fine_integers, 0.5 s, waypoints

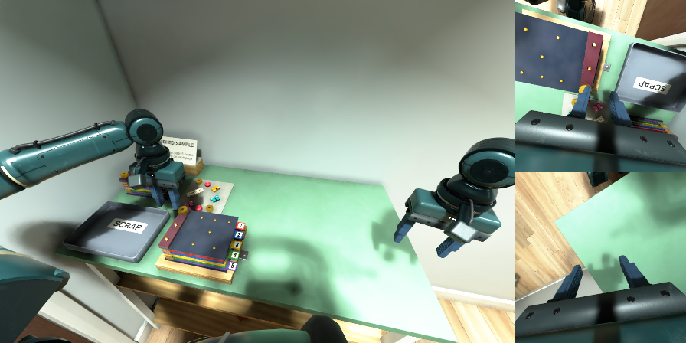R 434 -240 939, 1 0 -100, 16 99 0, 68. L 387 350 932, -6 0 -100, -10 99 1, 34. Base. Camera 112 25 1309, 76 22 -61, 28 -96 0
43365,-24008,93888,2569,31240,-32,6789,38676,35040,93189,1597,-30754,-111,3375,0,0,0

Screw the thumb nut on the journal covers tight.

43365,-24018,93845,2569,31245,-31,6789,39476,33349,93347,17758,-25470,254,3375,6,-6,-2
